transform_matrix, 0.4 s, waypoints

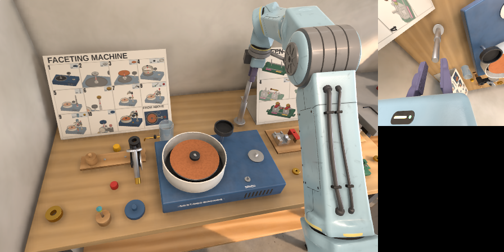R -23 -610 233, 0 0 -100, 27 96 0, 27. Base. Camera 344 29 690, -16 -69 -71, -98 19 4
matrix: -0.963 0.269 0.003 -0.023 0.269 0.963 -0.004 -0.610 -0.004 -0.003 -1.000 0.233; gripper: 0.027
base: 0.000 0.000 0.000

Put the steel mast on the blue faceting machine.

matrix: -0.963 0.268 0.003 -0.023 0.268 0.963 -0.004 -0.615 -0.004 -0.003 -1.000 0.190
